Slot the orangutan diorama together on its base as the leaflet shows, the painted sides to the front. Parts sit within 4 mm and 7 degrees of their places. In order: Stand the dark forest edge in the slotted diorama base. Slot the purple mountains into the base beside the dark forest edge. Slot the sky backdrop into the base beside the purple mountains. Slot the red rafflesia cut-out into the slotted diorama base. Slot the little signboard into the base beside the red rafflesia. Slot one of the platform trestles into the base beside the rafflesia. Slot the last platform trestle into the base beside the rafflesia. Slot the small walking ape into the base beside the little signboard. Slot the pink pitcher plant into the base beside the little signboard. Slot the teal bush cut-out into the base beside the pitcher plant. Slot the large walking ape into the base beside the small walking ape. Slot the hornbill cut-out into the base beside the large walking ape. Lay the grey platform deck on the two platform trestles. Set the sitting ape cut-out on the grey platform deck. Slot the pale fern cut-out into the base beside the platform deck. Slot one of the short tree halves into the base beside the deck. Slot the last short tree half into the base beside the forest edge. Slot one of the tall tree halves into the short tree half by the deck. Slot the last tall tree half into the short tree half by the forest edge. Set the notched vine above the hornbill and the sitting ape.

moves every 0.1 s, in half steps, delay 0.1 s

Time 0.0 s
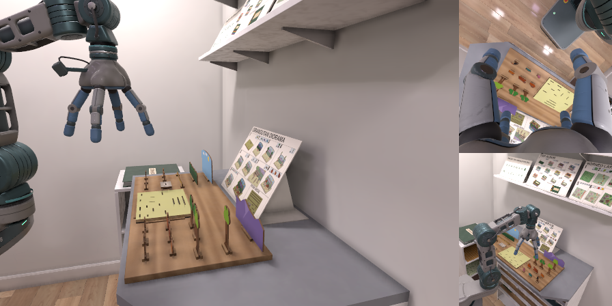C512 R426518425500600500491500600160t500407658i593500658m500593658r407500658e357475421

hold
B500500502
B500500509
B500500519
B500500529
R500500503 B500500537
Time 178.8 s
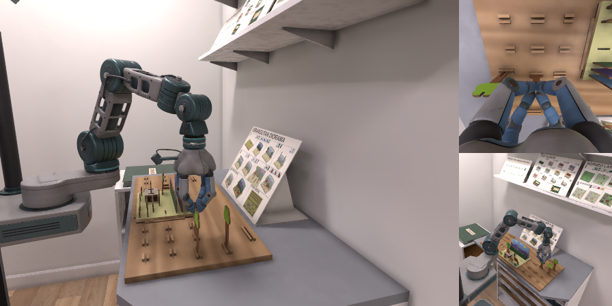C512 R474571437500600500549501587005t500489657i511500656m500513656r486500656e417485475

R488454516
R478444532
R460448553
R448460569
R441474579501498501500
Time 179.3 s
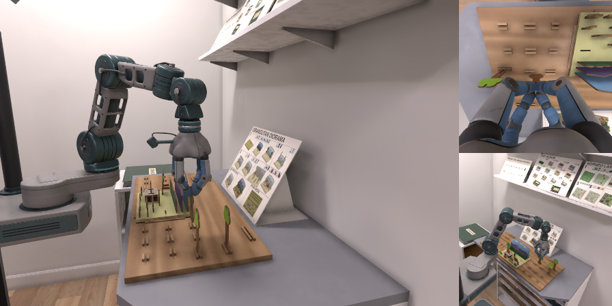C512 R470560443500600500549500587005t500489657i511500656m500513656r486500656e410480481

R439486582
R439500582
R439510580
R448524569
R458534556
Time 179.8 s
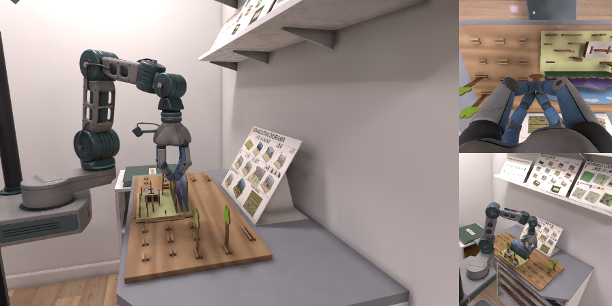C512 R454557464500600500548500588005t500489657i511500656m500513656r486500656e391476496

R475536535
R488530516
R496518504
hold
hold
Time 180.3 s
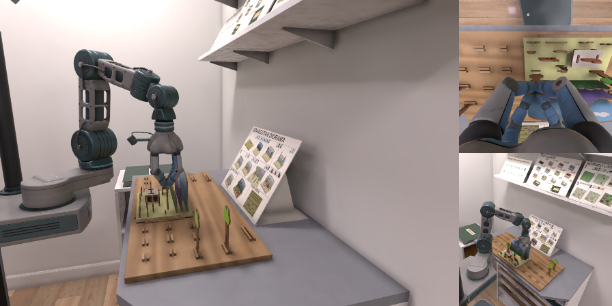C512 R447565472499600500548500588005t500489657i511500656m500513656r486500656e386475500

hold
hold
R497504497499502499500
R493506496497504500500
R491506497
R493508499499502501500
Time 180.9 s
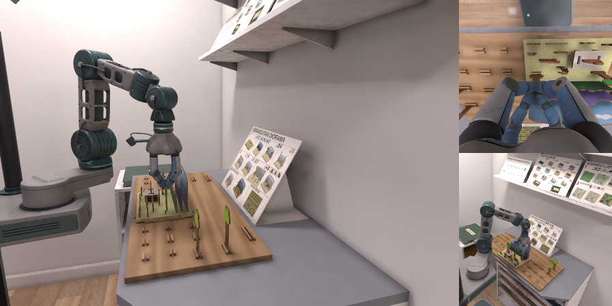C512 R446566472499600499550501587005t500489657i511500656m500513656r486500656e385475501

R496510499
R500512500
R503512500
R500512500
R500512500
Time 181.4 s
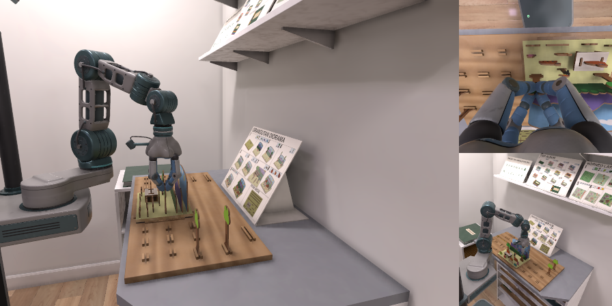C512 R446569472499600499550502587005t500489657i511500656m500513656r486500656e386475500

R500508500
R500504500
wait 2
Rt500511494i484499491m499485492r516499491
Rt500504498i495500497m500495497r506500497
Rt500499500i501500500m500501500r499500500
Rt500497500i503500500m500503500r497500500
Rt500495500i504500500m500504500r496500500
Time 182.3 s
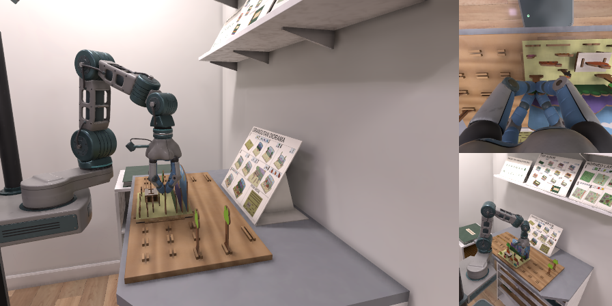C512 R446570472499600499550502587008t500488657i513500657m500515656r485500657e387475500

hold
Ri503500500m500503500r497500500
Rt500497500m500501500r499500500
Ri502500500
Ri502500501m500500501r500500501
Rm500501501
Rt500499501i502500501
hold
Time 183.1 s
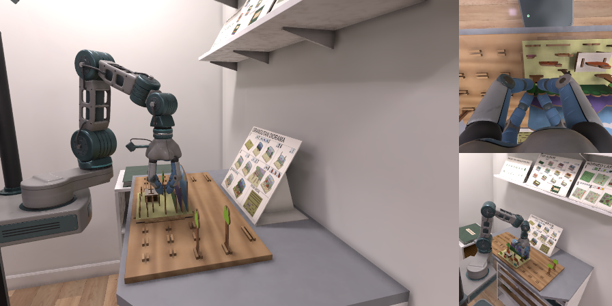C512 R446570472499600499550502587019t500481657i519500657m500519657r481500658e387475500

R500498500t500495500i505500500m500505500r496500500
R500486500
R501472499m500504500r496500500
R505456491
R512446478
R526446455
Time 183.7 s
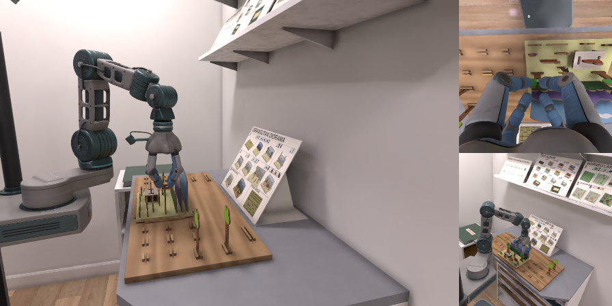C512 R446563471499600498550502587028t500476657i523500657m500524657r477500658e385475501

R539454432
R547466418500498500500
R548476411
R550484409501498499500
R551488408e566518439
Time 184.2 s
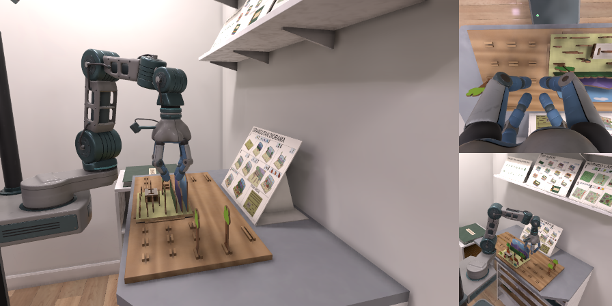C512 R457553452499600499549502587028t500476657i524500657m500524657r477500658e396476492

R551494408e565522437
R550500412e563524433
R550506409e560526430
R550512409501498499500
R544522421
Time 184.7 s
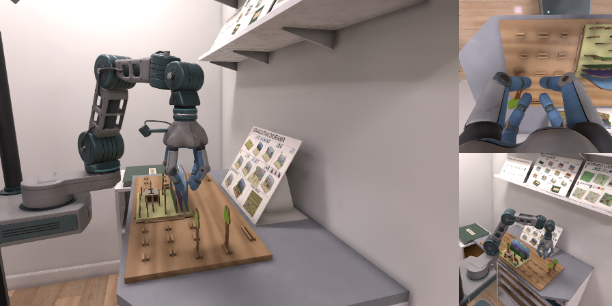C512 R471553428499600500549501587028t500476657i524500657m500524657r477500658e413482474

R536532435
R524534460
R511528480
R504516493
hold
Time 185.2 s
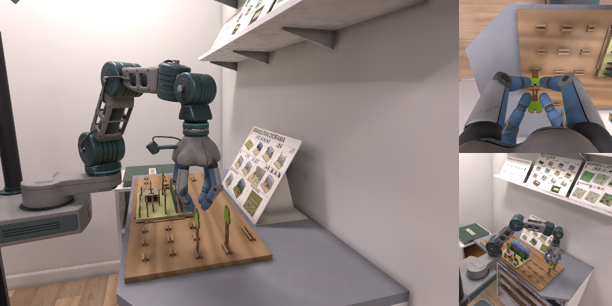C512 R478560416499600500548500588028t500476657i524500657m500524657r477500658e423488461

hold
hold
R499512501
R499524501
R499528501
R501526501
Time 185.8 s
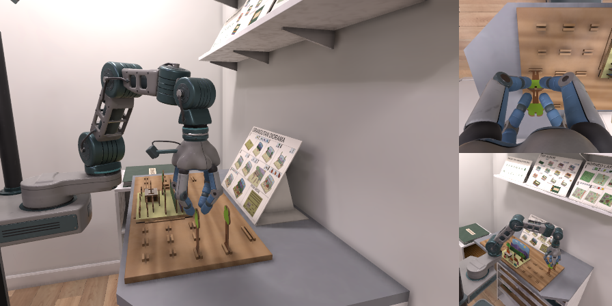C512 R478563416500600500548500588028t500476657i524500657m500524657r477500658e423488461

R500516500
R500506500
hold
Rt500504500i495500500m500495500r505500500
hold
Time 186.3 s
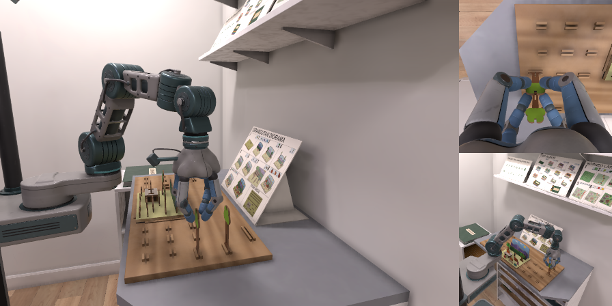C512 R478566416500600500548500588028t500476657i523500657m500524657r477500658e423489461

Rt500504500i495500500r505500500
Rt500504500i495500500m500495500r505500500
Rt500504500i495500500m500495500r505500500
Rt500504500i495500500m500495500r505500500
Rt500504500i495500500m500495500r506500500
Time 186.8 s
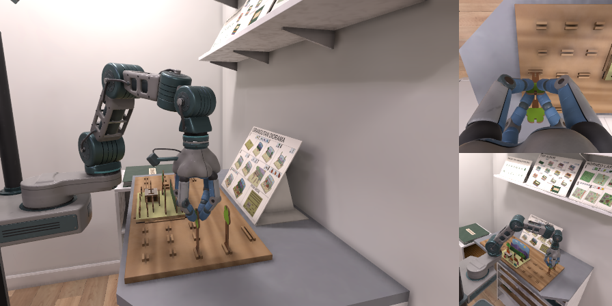C512 R478566416500600500548500588014t500483657i516500658m500516657r484500658e423489461

Rt500504500i497500500m500495500r506500500
Rt500501500i498500499m500499499r502500499
Rt500505497i489500494m500490495r510500494
Rt500511493i480500488m500482489r518500488
Rt500515491i475500484m500477485r524500484
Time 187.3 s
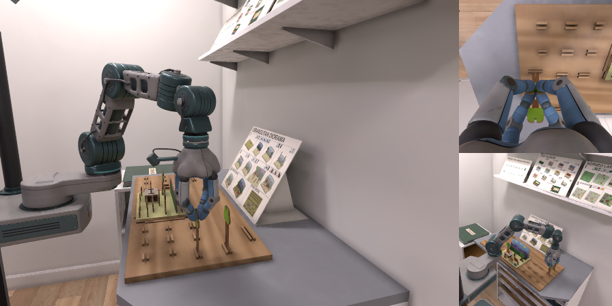C512 R478566416500600500548500588008t500486657i513500657m500513657r488500657e423489461

Rt500513492
Rt500512493i478500486m500479487r522500486
hold
hold
hold
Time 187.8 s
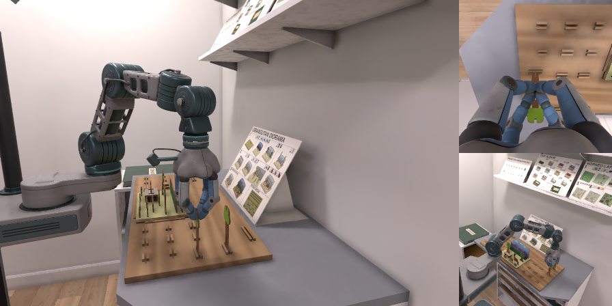C512 R478566416500600500548500588005t500488656i512500657m500512656r489500657e423489461

R499484501
R497466506500498500500
R488450527500488500500
R477446553500476500500
R467448576500468500500
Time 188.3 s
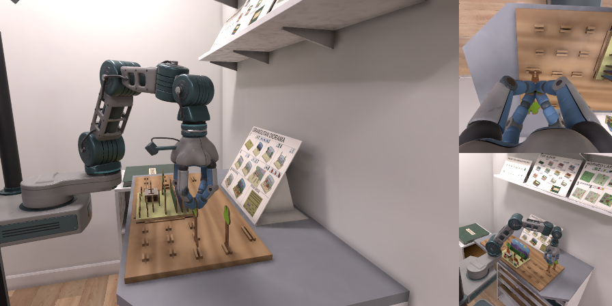C512 R476559419500600500543500590005t500488656i512500657m500512656r489500657e421487463

R463454586500464500500
R461460587500460500500
R461464587501460501500
R461468587500460503500
R461472587500460503500
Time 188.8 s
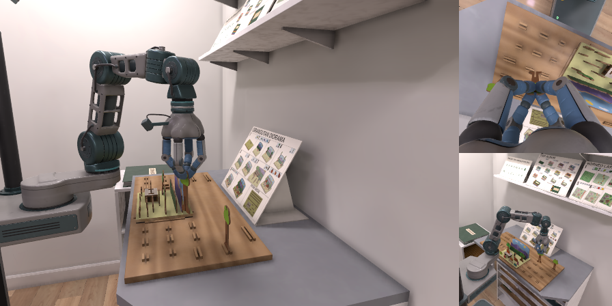C512 R466548442500600500510500599005t500488656i512500657m500512656r489500657e407479480

R463474589501460501500
R461474587501462501500
R461474587501462501500
R463476589501460501500
R463480589500460500500
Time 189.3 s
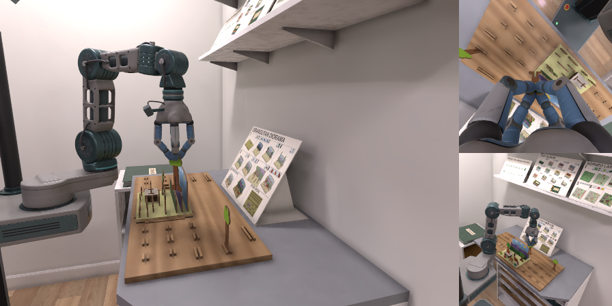C512 R457541463500600500478500598005t500488656i512500657m500512656r489500657e392475494

R461482587500462500500e446498543
R461482587501462501500
R461482587501460501500
R463486586501460501500
R461488587500460500500
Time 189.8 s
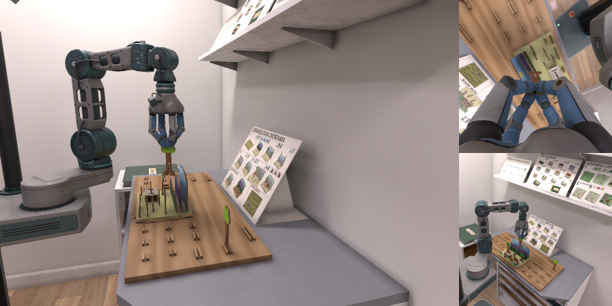C512 R446536488500600500441500581005t500488656i512500657m500512656r489500657e377475504

R461490587500462500500
R463496586501462501500
R465502580501464501500
R468510574500466500500
R476518554500476500500
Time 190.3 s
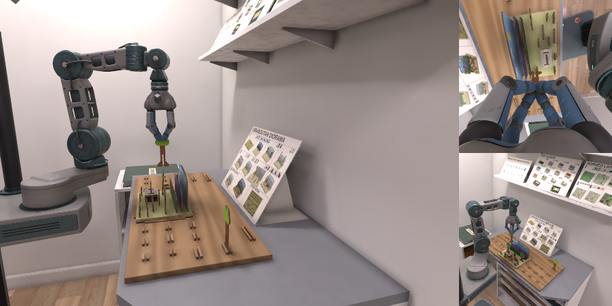C512 R436535510500600500417500556005t500488656i512500657m500512656r489500657e365475507

R487522531500486500500
R495516511
R500506503500498500500
R500500500
hold
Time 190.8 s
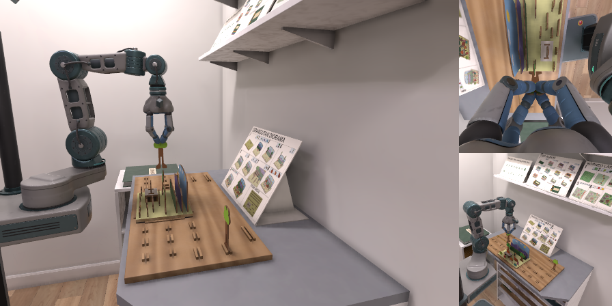C512 R433538517500600500412500548005t500488656i512500657m500512656r489500657e361475507

hold
R503502500501498501500t500511494m501479487
R506506500
R506510500
R501512501
R499512501
